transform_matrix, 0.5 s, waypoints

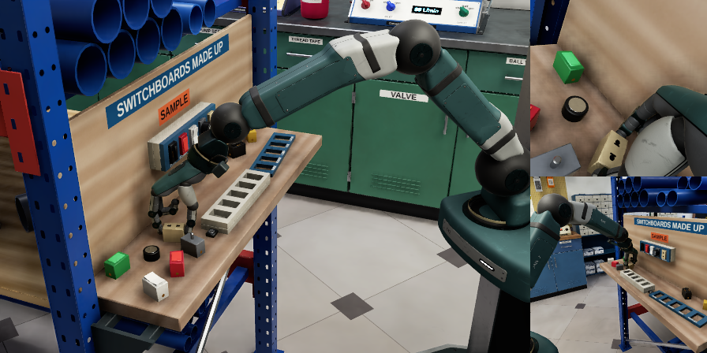R 722 -122 884, 6 14 -99, 91 -41 0, 23, tips 16 20 125, 14 72 126, 7 44 69. Base. Camera 910 936 1551, -30 -83 -47, -94 34 -1
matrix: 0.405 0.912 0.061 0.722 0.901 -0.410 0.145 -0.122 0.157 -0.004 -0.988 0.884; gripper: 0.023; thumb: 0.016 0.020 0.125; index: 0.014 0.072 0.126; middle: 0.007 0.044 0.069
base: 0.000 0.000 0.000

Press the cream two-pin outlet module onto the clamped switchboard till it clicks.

matrix: 0.354 0.934 0.042 0.722 0.928 -0.356 0.105 -0.120 0.113 0.002 -0.994 0.893; gripper: 0.034; thumb: 0.016 0.013 0.125; index: 0.015 0.079 0.126; middle: 0.007 0.044 0.072
